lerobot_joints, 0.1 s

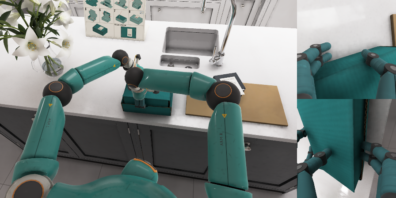R joints 112 30 -88 86 -95 75 82, 523 44 99, 35 1 -94, -94 1 -35, 56, tips 0 -38 145, 12 36 147, -12 34 146. L joints 99 37 -89 56 -67 52 -69, 670 48 56, 29 -41 -86, -26 -91 34, 60, tips 0 39 146, 12 -38 147, -12 -38 147. Torso joints 478. Base. Camera -23 -97 824, 59 12 -80, 14 -99 -5
{"right_j1.pos": 112.0, "right_j2.pos": 29.6, "right_j3.pos": -87.8, "right_j4.pos": 85.9, "right_j5.pos": -94.6, "right_j6.pos": 75.1, "right_j7.pos": 82.4, "right_grip.pos": 44, "right_thumb_x.pos": 0.0, "right_thumb_y.pos": -38.3, "right_thumb_z.pos": 144.6, "right_index_x.pos": 11.5, "right_index_y.pos": 35.8, "right_index_z.pos": 146.5, "right_middle_x.pos": -11.5, "right_middle_y.pos": 33.9, "right_middle_z.pos": 146.1, "left_j1.pos": 98.9, "left_j2.pos": 37.1, "left_j3.pos": -89.1, "left_j4.pos": 55.9, "left_j5.pos": -66.8, "left_j6.pos": 51.6, "left_j7.pos": -68.7, "left_grip.pos": 48, "left_thumb_x.pos": 0.0, "left_thumb_y.pos": 39.1, "left_thumb_z.pos": 145.6, "left_index_x.pos": 11.5, "left_index_y.pos": -38.3, "left_index_z.pos": 146.6, "left_middle_x.pos": -11.5, "left_middle_y.pos": -38.0, "left_middle_z.pos": 146.6, "t1.pos": 478.4, "forward.pos": 0.0, "left.pos": 0.0, "turn_left.pos": 0.0}

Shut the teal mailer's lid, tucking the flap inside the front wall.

{"right_j1.pos": 111.6, "right_j2.pos": 29.1, "right_j3.pos": -87.3, "right_j4.pos": 85.3, "right_j5.pos": -92.2, "right_j6.pos": 76.4, "right_j7.pos": 81.3, "right_grip.pos": 48, "right_thumb_x.pos": 0.0, "right_thumb_y.pos": -41.3, "right_thumb_z.pos": 144.6, "right_index_x.pos": 11.5, "right_index_y.pos": 41.8, "right_index_z.pos": 146.5, "right_middle_x.pos": -11.5, "right_middle_y.pos": 42.9, "right_middle_z.pos": 146.1, "left_j1.pos": 99.0, "left_j2.pos": 37.5, "left_j3.pos": -89.1, "left_j4.pos": 56.4, "left_j5.pos": -66.9, "left_j6.pos": 51.4, "left_j7.pos": -68.5, "left_grip.pos": 47, "left_thumb_x.pos": 0.0, "left_thumb_y.pos": 38.6, "left_thumb_z.pos": 145.5, "left_index_x.pos": 11.5, "left_index_y.pos": -38.2, "left_index_z.pos": 146.2, "left_middle_x.pos": -11.5, "left_middle_y.pos": -37.6, "left_middle_z.pos": 147.1, "t1.pos": 477.9, "forward.pos": -0.1, "left.pos": 0.0, "turn_left.pos": 0.0}
